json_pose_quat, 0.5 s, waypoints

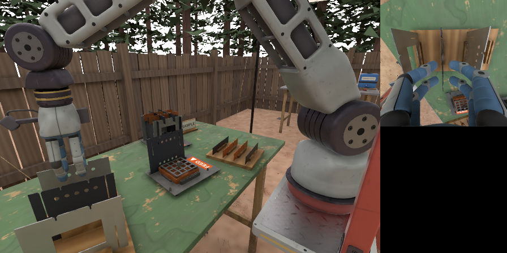R 722 444 191, 2 -1 -100, 94 -35 2, 22, tips 18 -19 146, 18 19 146, -18 19 146, -18 -19 146. Camera 274 558 414, 62 -72 -32, -76 -65 -2
{"arm": {"position": [0.722, 0.444, 0.191], "rotation": [0.011, 0.822, 0.570, 0.005], "gripper": 0.022, "thumb": [0.018, -0.019, 0.146], "index": [0.018, 0.019, 0.146], "middle": [-0.018, 0.019, 0.146], "ring": [-0.018, -0.019, 0.146]}}

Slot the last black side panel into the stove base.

{"arm": {"position": [0.722, 0.449, 0.154], "rotation": [0.012, 0.823, 0.568, 0.005], "thumb": [0.018, -0.018, 0.146], "index": [0.018, 0.018, 0.146], "ring": [-0.018, -0.018, 0.146]}}
